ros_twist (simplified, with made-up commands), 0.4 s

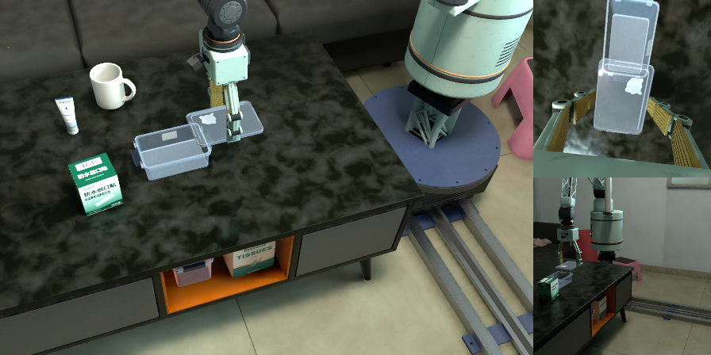R 231 710 105, -1 -1 -100, 93 -38 0, 123. Base. Camera -583 1397 1117, 45 -47 -76, -68 -73 5

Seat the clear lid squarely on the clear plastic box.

twist: {linear: {x: 0.079, y: 0.210, z: 0.001}, angular: {x: -0.01, y: 0.00, z: 0.01}}
gripper: {position: 0.120}
cmd_vel: {linear: {x: 0.000, y: 0.000}, angular: {z: 0.000}}
